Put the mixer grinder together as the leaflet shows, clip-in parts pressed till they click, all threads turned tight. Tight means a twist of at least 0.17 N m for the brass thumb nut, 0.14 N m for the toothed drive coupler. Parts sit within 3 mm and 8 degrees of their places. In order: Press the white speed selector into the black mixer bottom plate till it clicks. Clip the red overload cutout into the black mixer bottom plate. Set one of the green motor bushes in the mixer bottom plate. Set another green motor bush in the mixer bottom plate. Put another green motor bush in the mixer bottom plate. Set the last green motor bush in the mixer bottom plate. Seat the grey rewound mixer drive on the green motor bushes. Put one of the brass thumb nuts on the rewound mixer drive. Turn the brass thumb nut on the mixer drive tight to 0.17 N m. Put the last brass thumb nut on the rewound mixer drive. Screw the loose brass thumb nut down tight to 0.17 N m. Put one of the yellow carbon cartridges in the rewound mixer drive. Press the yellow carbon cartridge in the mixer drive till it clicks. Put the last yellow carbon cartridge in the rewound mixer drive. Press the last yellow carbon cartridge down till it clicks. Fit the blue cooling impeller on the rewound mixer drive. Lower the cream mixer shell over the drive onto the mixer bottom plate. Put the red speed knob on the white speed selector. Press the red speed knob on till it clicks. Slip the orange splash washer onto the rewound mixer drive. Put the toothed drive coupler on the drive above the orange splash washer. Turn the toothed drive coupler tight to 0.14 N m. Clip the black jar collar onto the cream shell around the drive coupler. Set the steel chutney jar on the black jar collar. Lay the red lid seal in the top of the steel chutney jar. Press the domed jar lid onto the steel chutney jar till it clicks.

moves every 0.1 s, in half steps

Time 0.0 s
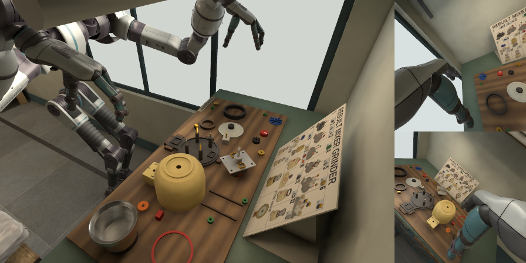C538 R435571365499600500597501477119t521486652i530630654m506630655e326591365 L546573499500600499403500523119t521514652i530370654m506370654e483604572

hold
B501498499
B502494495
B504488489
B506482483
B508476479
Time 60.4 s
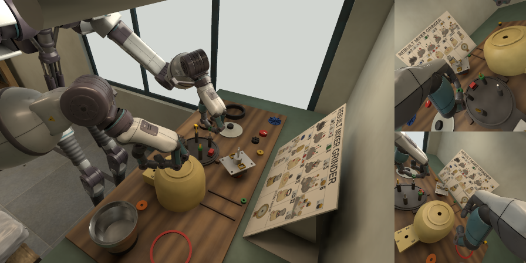C538 R475607348499600501600501502013t524535633i526582635m509554593e340575323 L511626416500600500433500575003t524460633i527427635m509445579e456624530

hold
hold
L500500500
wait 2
L498504499
L497508501
L497512501
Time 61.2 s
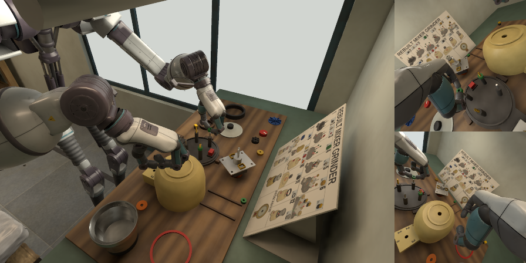C538 R475607348499600501600501502013t524535633i526582635m509554593e340575323 L510628415501600500433500575003t524460633i527427635m509445579e456625531

L499512502
L498512499
L500512500
hold
L500504500
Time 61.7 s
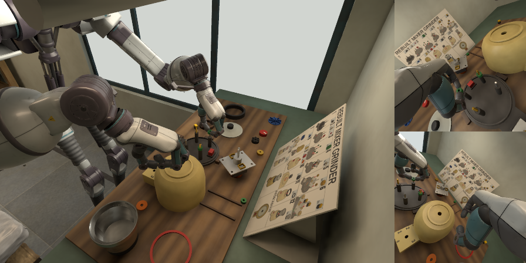C538 R475607348499600501600501502013t524535633i526582635m509554593e340575323 L510630416501600500433500575003t524460633i527427635m509445579e455626531

hold
hold
L500514500
L500528500
L500530500
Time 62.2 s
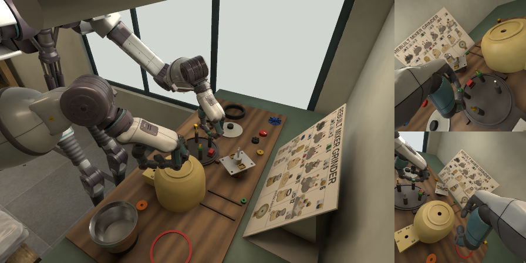C538 R475607348499600501600501502013t524535633i526582635m509554593e340575323 L510632416501600500433500575003t524460633i527427635m509445579e454626532

L500516500
hold
hold
Lt502494498i501506497
L500502500
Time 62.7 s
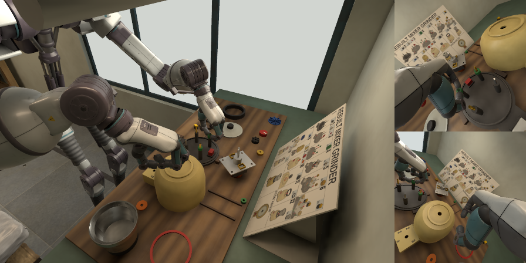C538 R475607348499600501600501502013t524535633i526582635m509554593e340575323 L510635416501600500433501575003t524460633i527427635m509445579e453627532

hold
hold
Lt501496499i501505498
Lt500499499i500502499
Lt500501500i500499500
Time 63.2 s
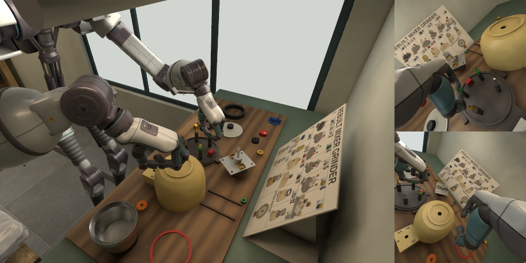C538 R475607348499600501600501502013t524535633i526582635m509554593e340575323 L510635416501600500433501575004t525460633i527427635m509445579e453627532

hold
Lt500501500i500499500
Lt500501500i500499500
Lt500503500i499497500
Lt500507501i499492500m500501504
Lt500505500m500501508
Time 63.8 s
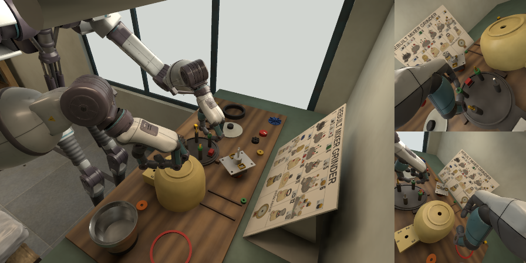C538 R475607348499600501600501502013t524535633i526582635m509554593e340575323 L510635416501600500433500575012t525466633i526421635m509445581e453627532

Lt500502500m500502509
L501496503t500499500i500499500m500500508
L501480507m500499506
L502462517499498502500m500499504
L502456545499492502500
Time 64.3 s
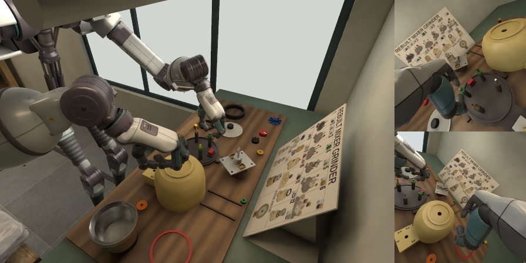C538 R475607348499600501600501502013t524535633i526582635m509554593e340575323 L510630418500600500433500574014t525466633i526418635m509446592e454626533

L505462574500488500500m500500501
L506476600500484500500
L508488612500482500500
L507498619502480501500
L507500619502478501500
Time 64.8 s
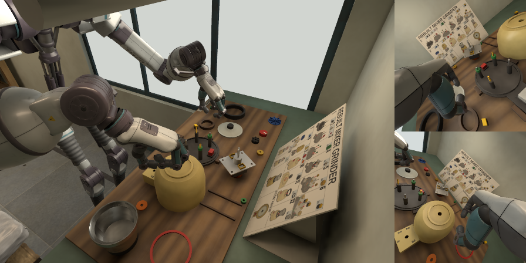C538 R475607348499600501600501502013t524535633i526582635m509554593e340575323 L512626441501600499424501565013t525466633i526418635m509446592e451626551

L508500617502474501500
L508502617502474501500
L508502617502474501500
L508502617502476501500
L506508616502478501500
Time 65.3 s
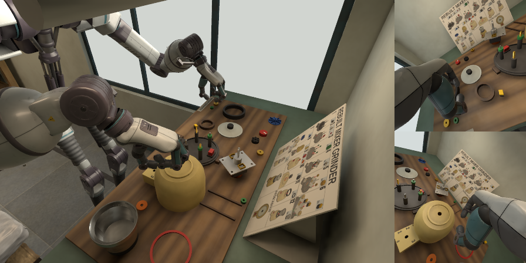C538 R475607348499600501600501502013t524535633i526582635m509554593e340575323 L514626473500600499411501545013t525466633i526418635m509446592e441625573

L507516611502480501500
L506528595502484501500
L505536576500488500500
L502540549500492500500
L501536528502494501500
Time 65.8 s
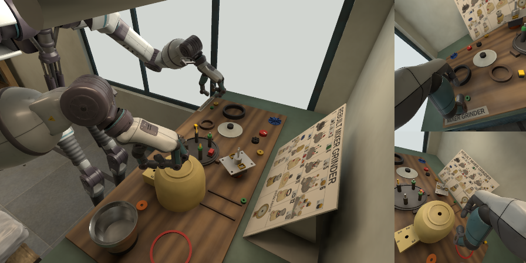C538 R475607348499600501600501502013t524535633i526582635m509554593e340575323 L515634493500600499406500534013t525466633i526418635m509446592e429623589

L501522510
L501512503
hold
hold
hold
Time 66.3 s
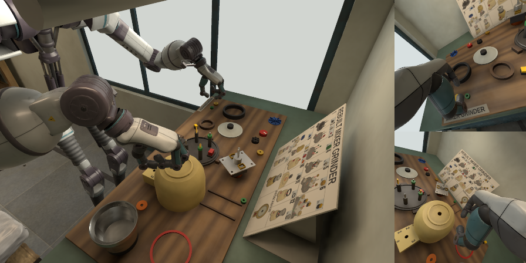C538 R475607348499600501600501502013t524535633i526582635m509554593e340575323 L515636494500600500406500533013t525466633i526418635m509446592e428624590

L503532499t500501500i500499500
L504562500501498498500
L502576501
L502560501
L500542500
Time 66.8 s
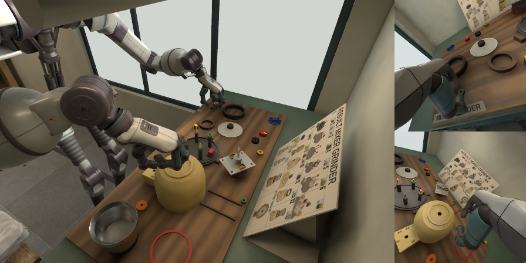C538 R475607348499600501600501502013t524535633i526582635m509554593e340575323 L516649494500600500405500533015t524466633i526417635m509446593e423627590

L500528500
L500516500
hold
hold
hold
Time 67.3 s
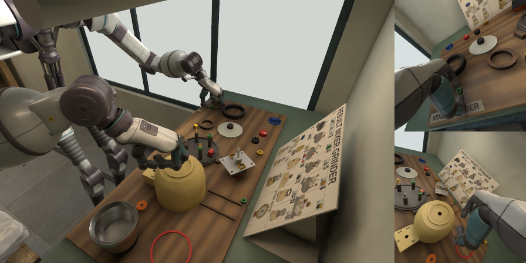C538 R475607348499600501600501502013t524535633i526582635m509554593e340575323 L516652494501600500405501533014t524466633i526418634m509446593e421628589

hold
hold
Li499499502
Lt499500500
hold
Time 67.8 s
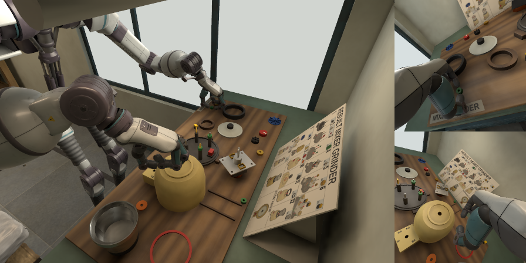C538 R475607348499600501600501502013t524535633i526582635m509554593e340575323 L516652494501600500405501533014t524466633i526418635m509446592e421628589

L500502500
Li499498502
L500502500
hold
hold
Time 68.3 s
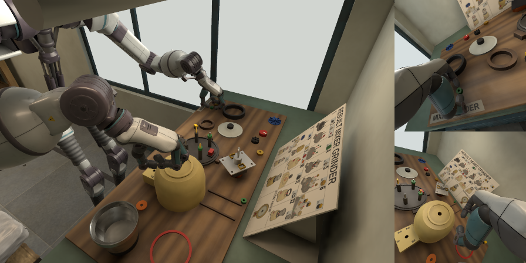C538 R475607348499600501600501502013t524535633i526582635m509554593e340575323 L516651494501600500405501533014t524466633i526418635m509446592e421628590

Lt501498500i500501501
Lt501495500i501505500
hold
Li501506500
Li500505500
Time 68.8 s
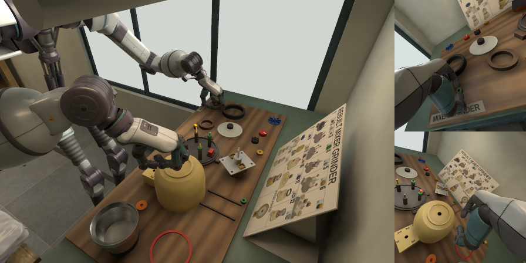C538 R475607348499600501600501502013t524535633i526582635m509554593e340575323 L516651494501600500405501533007t525462633i527423635m509446592e421628589

Lt499499500i500505500
Lt499498500i500505500
Lt500497500i501505500
Lt500500499i500501499
Lt501498498i501502498m500500498
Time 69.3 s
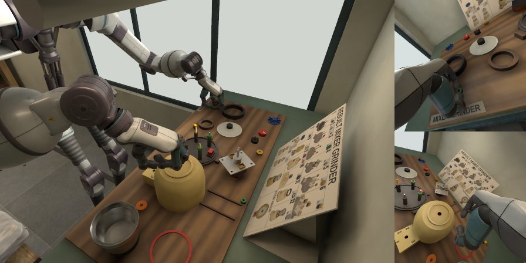C538 R475607348499600501600501502013t524535633i526582635m509554593e340575323 L516652494500600500405500533004t524461633i527427635m509446592e421628589

Lt501495497i501504497m500501496
hold
L500496500t501494499i501505499m500500496
L500480500m500500496
L499460497m500500496
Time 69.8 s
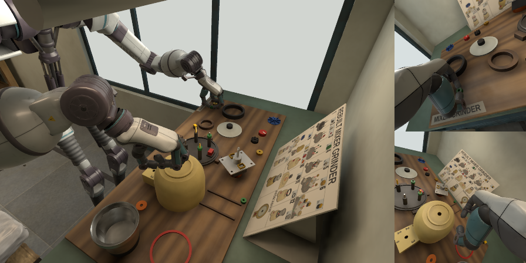C538 R475607348499600501600501502013t524535633i526582635m509554593e340575323 L516649494500600500405500533002t524459633i528427635m509446586e422628589

L496438486500504500500t500494498i500506498m500500496
L493424471500508500500i500507497m500500496
L488416448500512500500
L481418423500516500500t501494498m500500497
L476430404500520500500
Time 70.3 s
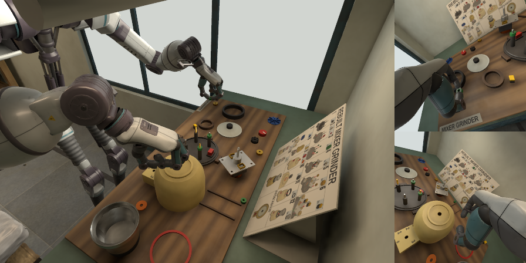C538 R475607348499600501600501502013t524535633i526582635m509554593e340575323 L512630482501600500409501541002t524459633i527428635m509446581e432625584

L473440393499522502500m500499498
L471456388499526502500
L470466385500528500500
L470478382500528500500
L468484381499526502500
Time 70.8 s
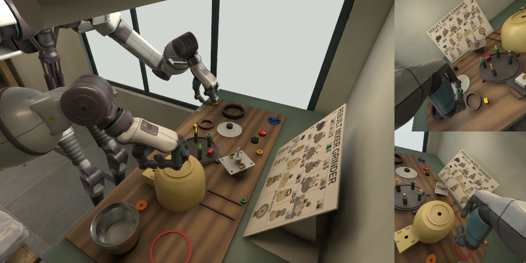C538 R475607348499600501600501502013t524535633i526582635m509554593e341575323 L505621453501600501420500561003t524459633i527428635m509445579e447625563

L469492379499524502500
L470498382498522499500
L473508393498518499500
L475514410498514499500
L482522437497510501500
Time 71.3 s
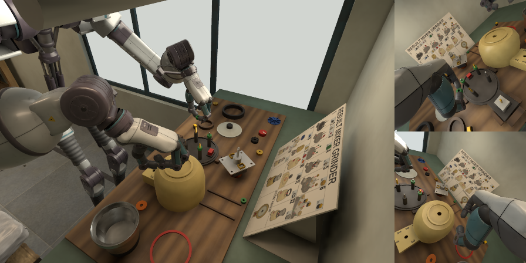C538 R475607348499600501600501502013t524535633i526582635m509554593e340575323 L498622426501600501431500573003t524459633i527428635m509445579e452627541

L488524459497506501500
L494520483
L498510495
hold
hold
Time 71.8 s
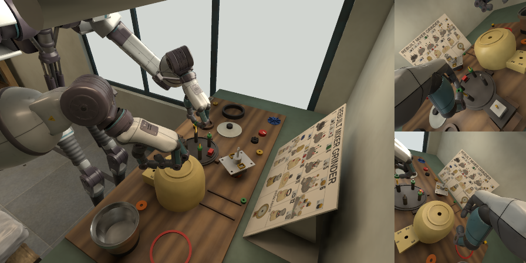C538 R475607348499600501600501502013t524535633i526582635m509554593e340575323 L497625423501600499433501574003t524459633i527428635m509445579e451628538

hold
L497504501
L496508500
L496512500
L498512499
L500514500
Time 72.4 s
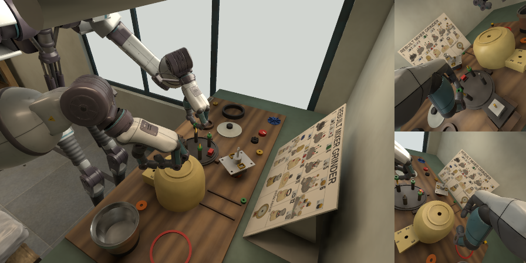C538 R475607348499600501600501502013t524535633i526582635m509554593e340575323 L496627423501600499433501574003t524459633i527428635m509445579e450629539

L500512500
L500508500
hold
hold
hold
L500510500
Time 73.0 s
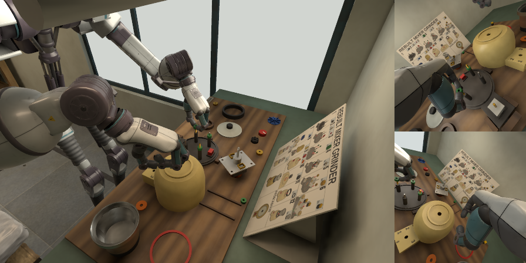C538 R475607348499600501600501502013t524535633i526582635m509554593e340575323 L497629423501600499433501574003t524459633i527428635m509445579e449629539

L500520500
L500528500
L500526500
L500520500
L500512500
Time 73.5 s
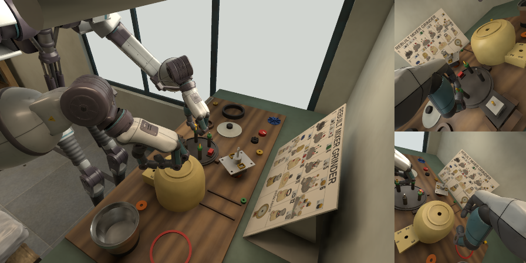C538 R475607348499600501600501502013t524535633i526582635m509554593e340575323 L497634423501600499433501574003t524459633i527428635m509445579e447631541

L500506500t502494498m500499499
hold
hold
Rt500499500i500501500 Lt501495499i501505498
Lt500498499i500502499
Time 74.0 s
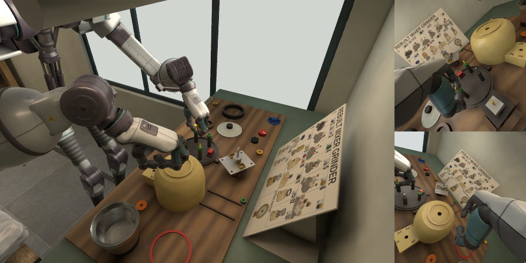C538 R475607348499600501600501502013t524535633i526582635m509554593e340575323 L497635423501600499433501574003t525460633i527428635m509444578e447631541

Lt499500500i500499500
Lt500501500
Lt500501500i500499500
Lt500501500i500499500
Lt500503500i499497500
Lt500507500i499491500m500501504
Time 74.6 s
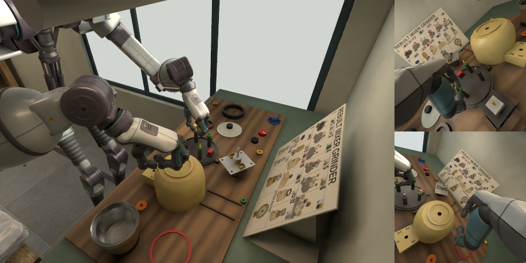C538 R475607348499600501600501502014t524534633i526583635m509554593e340575323 L497635423501600499433501574007t524462633i527425635m509444578e447631541

Li499493500m500502509
Lt500502500m500502509
R504500500 L500496500t500499500m500500509
R526502503498508499500 L502476501t500498500
R552502506498516499500 L506450506m500499504
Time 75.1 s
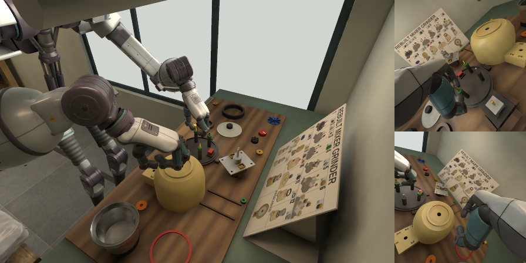C538 R477607348499600501600501500014t524534634i526583635m509554593e342576324 L496634423501600499433501574014t524466633i526418636m509446591e447631540

R582506509500528500500e582508521 L522426517500504500500
R603510512499538502500 L539414533502506501500
R618520514497552501500 L560416552502510501500
R624528516498562499500 L573424566502512501500
R622540515497568498500 L583438576499512502500
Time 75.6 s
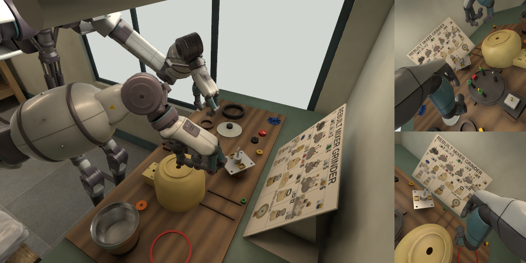C538 R499610350498600501595502470014t524534634i526583635m509554593e368579333 L505616430501600500436500577013t524465633i526418636m509445592e458621543

R620550514496570500500 L588450581499512502500
R612564512496568500500e628514590 L590466585499514502500
R602576514496562500500e616512592 L593474584500514500500
R579582510495550497500e592514586 L587484578500510500500
R557586509495538497500e566520574 L574494569500508500500
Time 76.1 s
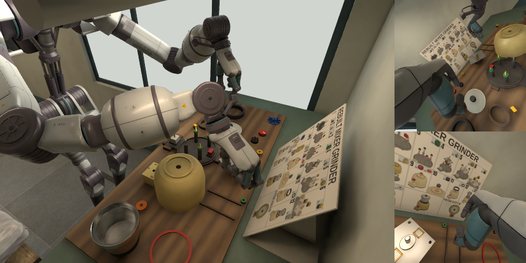C538 R528626354498600501562502421014t524534633i526583635m509554593e398583355 L529606453500600500446500584013t524465633i526418636m509445592e464611556

R531572501497524498500 L557496555
R513556501497512498500 L540500539500502500500
R504532497 L522500519500502500500
R502514501498502499500 L508498507
hold
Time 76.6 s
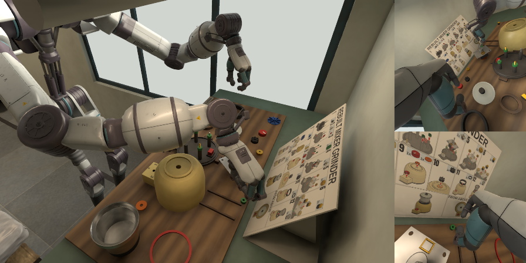C538 R532638354499600499552500415014t524534633i526583635m509554593e403586362 L538605461500600500449500586013t524465633i526418636m509445592e465608560

R500502500
hold
hold
hold
R501530498
R504558497502500501500
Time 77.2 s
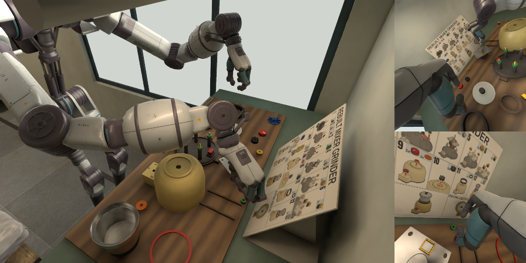C538 R533642354499600499552500415014t524534633i526583635m509554593e404587363 L538605461500600500449500586013t524465633i526418636m509445592e465607560

R503572499
R502556501
R500538500
R497528501
R500514500
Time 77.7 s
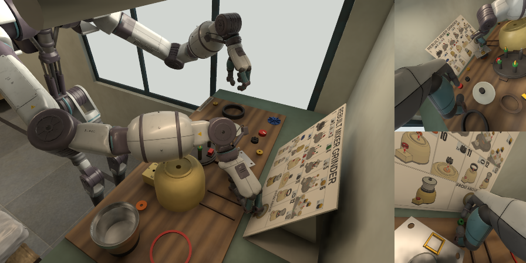C538 R533653354499600500552501415014t524534633i526583635m509554593e404592367 L538605461500600500449500586013t524465633i526418636m509445592e465608560

R500506500
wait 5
Ri500499501
hold
R500502500
R500500500
hold
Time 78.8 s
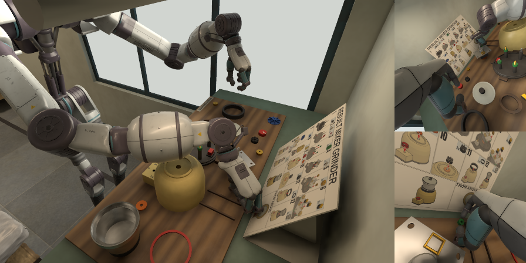C538 R533653354499600500552501415014t524534633i526582636m509554593e404592367 L538605461500600500449500586013t524465633i526418636m509445592e465608560

hold
hold
Rt500502500i500497500
Rt500505500i501494500
hold
Ri501494500
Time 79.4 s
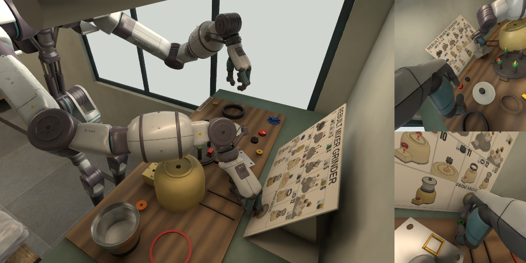C538 R533653354499600500552501415008t524538634i526578636m509554593e404592367 L538605461500600500449500586013t524465633i526418636m509445592e465608560

Ri500494500
Rt500501500i500494500
R499502502t500502500i501494500
Rt500499499i500499499
Rt500502498i500498498m500500499
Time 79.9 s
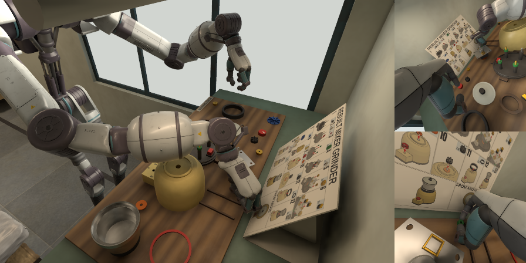C538 R533653354499600500552501415005t524538633i527572635m509554593e404592367 L538605461500600500449500586013t524465633i526418636m509445592e465608560

Rt501505497i501496497m500499496
R500496500t501506498i501495498
R500478500t501506498i501494498m500500496e498488487
R496458503501498498500m500500496e495482481
R491436509501494498500t501506499m500500496e488480473
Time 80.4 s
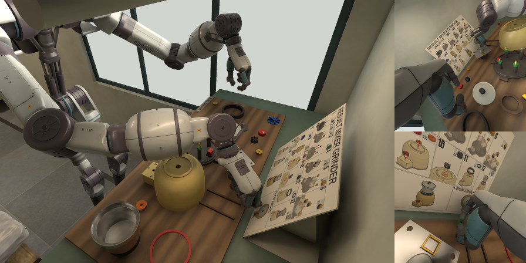C538 R532648354499600500553500415003t524540632i527572635m509554587e403590365 L538605461500600500449500586013t524465633i526418636m509445592e465608560

R480426523500486500500m500500496e477484467
R463422541500478500500m500500496e464490454
R447424558502470501500
R436430570502462501500i501494497m500500497
R428446576501458503500
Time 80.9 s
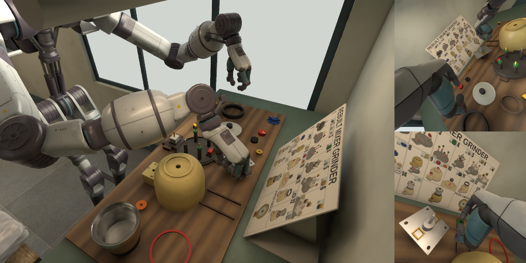C538 R521629367500600499571500430002t525540633i527572635m509554581e393588353 L538605461500600500449500586013t524465633i526418636m509445592e465607560

R424460583501452503500m500501498e438502451
R422470587503450502500e439500454
R419480588503450502500m500502498e440502460
R419488588503452502500e444506469
R419494588503456502500e450508474
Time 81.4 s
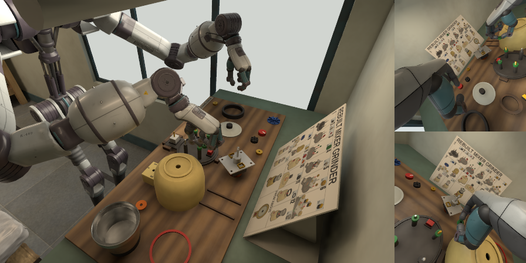C538 R501623388500600499593500464004t525540633i527572635m509556579e378589343 L538605461500600500449500586013t524465633i526418636m509445592e465608560

R423500585503462502500e456508480
R429510577503468502500
R443516565502476501500
R459526544501484503500
R476526526501490503500
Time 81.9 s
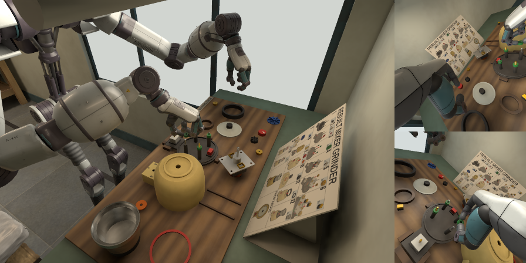C538 R486626404500600499599500485004t525540633i527572635m509556578e369592340 L538605461500600500449500586013t524465633i526418636m509445592e465608560

R490518513
R497510505502498501500
hold
hold
hold
R500504500
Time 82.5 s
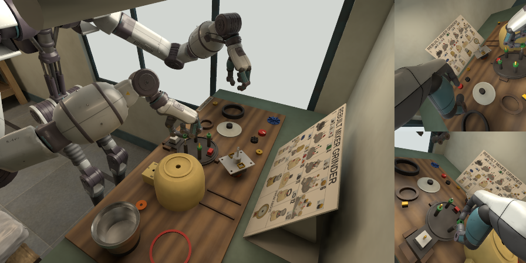C538 R486628405499600500599501487004t525540633i527572635m509556578e368594340 L538605461500600500449500586013t524465633i526418636m509445592e465608560

R500510500497500501500
R500514500
R502514501
R500514500
R499514502
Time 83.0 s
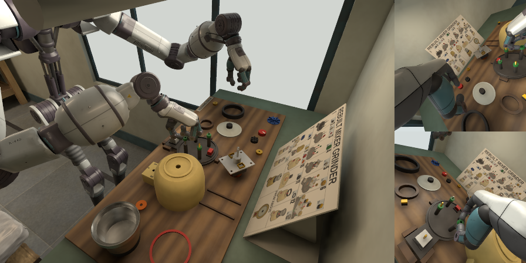C538 R486631405499600499599501487004t525540633i527572635m509556578e368595341 L538605461500600500449500586013t524465633i526418636m509445592e465608560

hold
hold
hold
R500514500
R500528500
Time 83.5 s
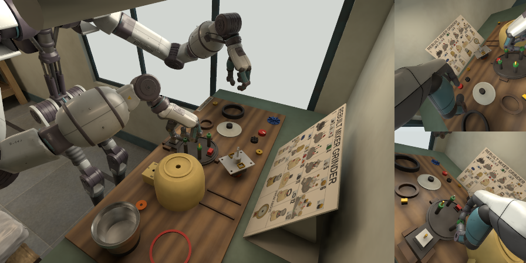C538 R486633405499600499599501487004t525540633i527572635m509556578e367595341 L538605461500600500449500586013t524465633i526418636m509445592e465608560

R500530500
R501516498
hold
hold
hold
R500502500t500503499i501497499
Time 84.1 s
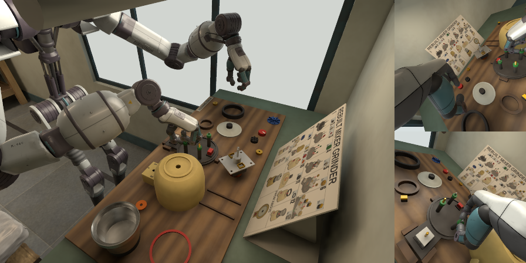C538 R486636405499600499599501487004t525540633i527572635m509556578e366597342 L538605461500600500449500586013t524465633i526418636m509445592e465608560

Rt500500501i500499500
Rt500499500i500501500
hold
Rt500499499i500501499
Rt500499500i499501500
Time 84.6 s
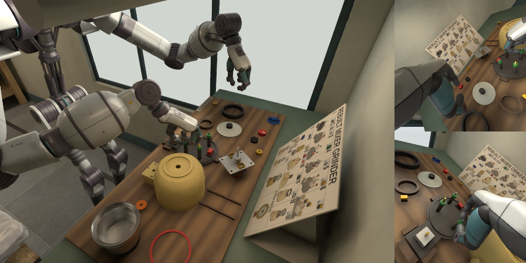C538 R486636405499600499599501487006t524538633i527573635m509556578e366597342 L538605461500600500449500586013t524465633i526418636m509445592e465608560

Rt500495500i499506500m500500501
Rt500492501i498510500m500499506
Rt500496500i499507500m500498509
Rt500500499m500498509
R500492500t500503500m500500507e503490495
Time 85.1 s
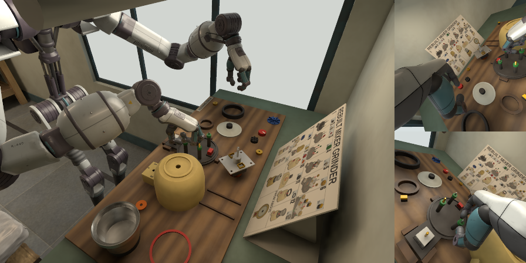C538 R486636405499600499599501487015t524533633i526582635m509554587e366597342 L538605461500600500449500586013t524465633i526418636m509445592e465608560

R500474500t500502500m500501505
R500460500
R500460500m500500502
R500470500
hold
